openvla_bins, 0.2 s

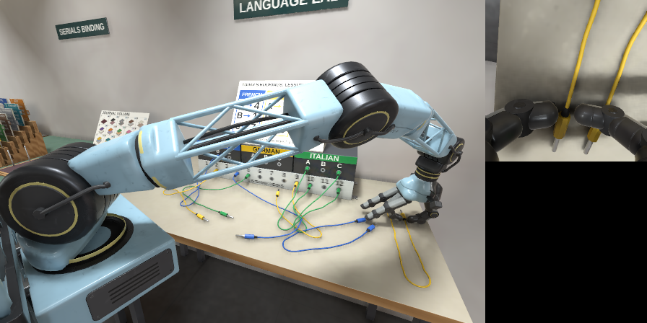R 552 201 820, -4 88 48, -98 -13 16, 15, tips 0 -20 157, 30 124 157, 0 18 160, -30 125 157. Base. Camera 501, -2 -93 -36

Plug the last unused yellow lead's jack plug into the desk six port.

128 129 128 128 128 128 10 128 129 128 128 128 128 128 126 128 128 128 128 128 128 128
